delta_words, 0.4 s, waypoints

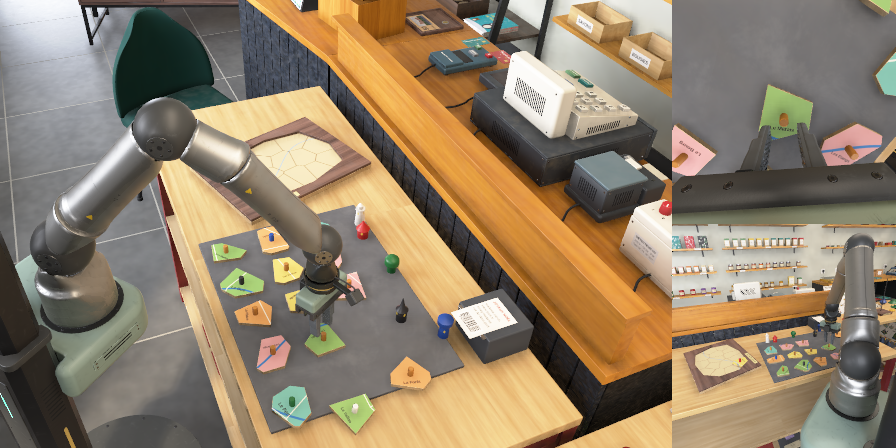R -16 1076 938, -1 100 0, -61 -1 -80, 30. Base. Camera 1134, 1 65 76, 100 -1 0

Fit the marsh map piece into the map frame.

R right 3 down 28 near 4 tipaway 0 B500500500
